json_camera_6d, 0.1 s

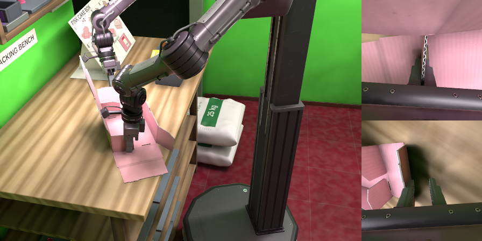R -272 -121 1648, 17 98 13, -27 -8 96, 28. L -175 93 1381, -13 82 55, -12 -57 81, 3. Base. Camera 1710, -2 -82 -57
{"right": {"position": [-0.272, -0.121, 1.648], "rotation": [-0.948, 0.196, -0.250, -0.269, -0.080, 0.960], "gripper": 0.028}, "left": {"position": [-0.175, 0.093, 1.381], "rotation": [-0.984, -0.040, -0.176, -0.123, -0.566, 0.815], "gripper": 0.003}, "base": [0.000, 0.000, 0.000]}

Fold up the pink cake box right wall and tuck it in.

{"right": {"position": [-0.271, -0.117, 1.648], "rotation": [-0.948, 0.202, -0.245, -0.265, -0.076, 0.961], "gripper": 0.028}, "left": {"position": [-0.170, 0.103, 1.391], "rotation": [-0.988, -0.039, -0.152, -0.103, -0.569, 0.816], "gripper": 0.000}, "base": [0.000, 0.000, 0.000]}
